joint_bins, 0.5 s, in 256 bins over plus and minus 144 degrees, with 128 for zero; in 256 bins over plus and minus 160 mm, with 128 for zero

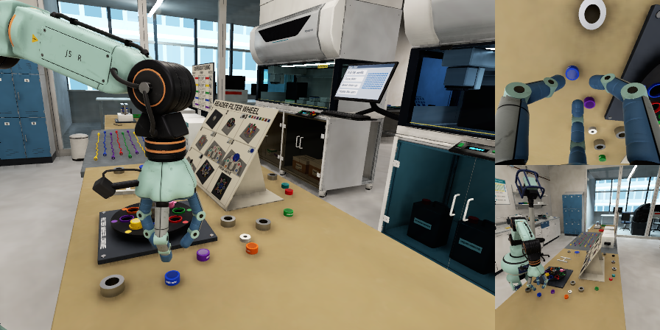R joints 16 44 55 3 72 -108, 604 -177 67, 0 0 -100, -2 100 0, 37, tips 0 -27 146, 23 13 146, -23 13 147. Torso joints 232. Base. Camera 705 -611 328, 5 96 -27, 100 -4 4

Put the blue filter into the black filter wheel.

128 128 127 128 128 128 67 128 128 128 128 128 128 128 128 128 128 128 128 128
